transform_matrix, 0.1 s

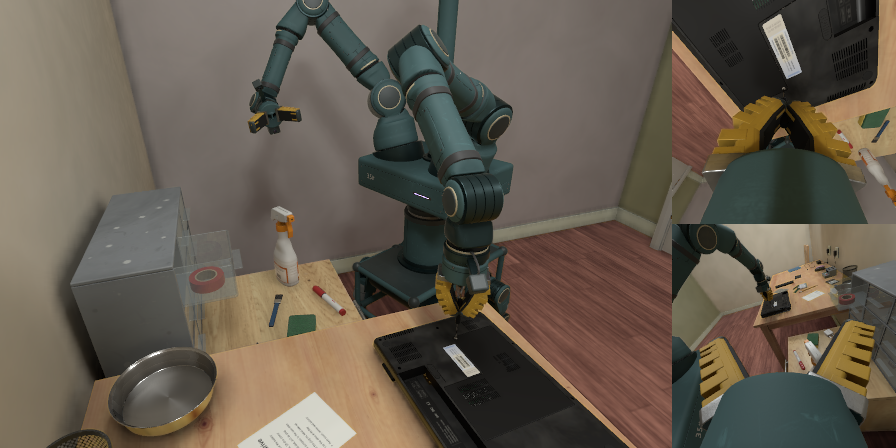R 460 -195 1017, 32 94 -7, 93 -33 -14, 87. L 530 488 830, 0 0 -100, 62 -78 0, 0. Camera 1029 819 1275, -54 -72 -45, -79 61 -4
right matrix: 0.154 0.935 0.321 0.460 0.020 -0.328 0.945 -0.195 0.988 -0.139 -0.069 1.017; gripper: 0.087
left matrix: 0.785 0.620 0.004 0.530 0.620 -0.785 0.002 0.488 0.004 0.001 -1.000 0.830; gripper: 0.000

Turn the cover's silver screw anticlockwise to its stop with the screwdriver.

right matrix: 0.154 0.934 0.321 0.460 0.021 -0.328 0.945 -0.194 0.988 -0.139 -0.070 1.017
left matrix: 0.786 0.619 0.002 0.530 0.619 -0.786 0.000 0.488 0.002 0.001 -1.000 0.829
